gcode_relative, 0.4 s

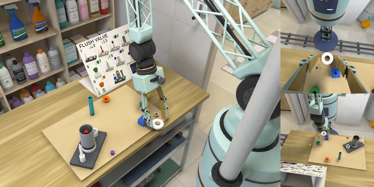R 406 48 65, -35 0 -94, 0 100 0, 83. Camera -122 676 946, 53 -52 -67, -68 -74 3

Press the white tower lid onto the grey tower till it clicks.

G91 G1 X-6.5 Y0.1 Z-15.7
